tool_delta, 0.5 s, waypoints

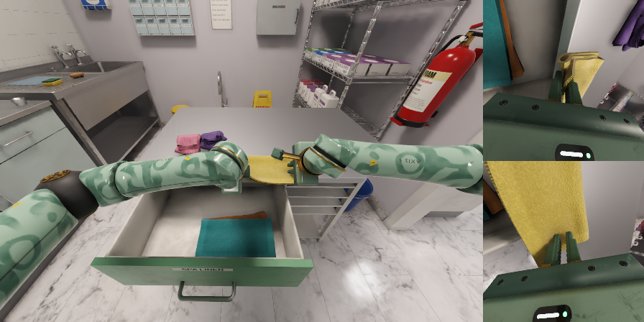R 163 354 387, -5 76 65, 0 -65 76, 11. L -15 364 363, 8 77 63, 0 -64 77, 8. Base. Head 0 40. Camera 1222, 0 64 77, 100 0 0

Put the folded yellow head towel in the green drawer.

R500511480502500500505 L500499502501500500497 B500500500
